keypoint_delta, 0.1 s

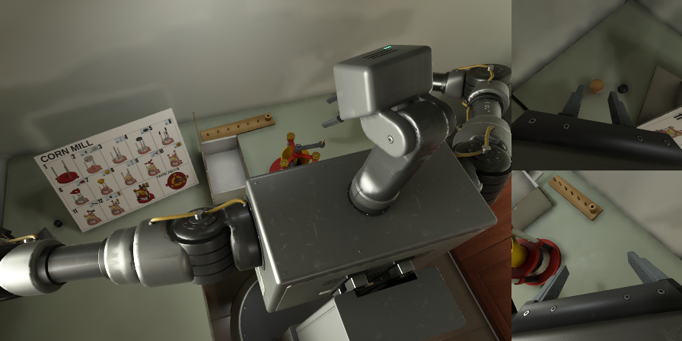R 290 992 820, -60 79 15, 24 0 97, 108. L -662 1061 347, -46 76 45, 70 0 72, 44. Base. Camera 1128, 2 87 50, 100 -2 0

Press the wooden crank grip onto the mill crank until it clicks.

R500500500 L500500500 B500500500
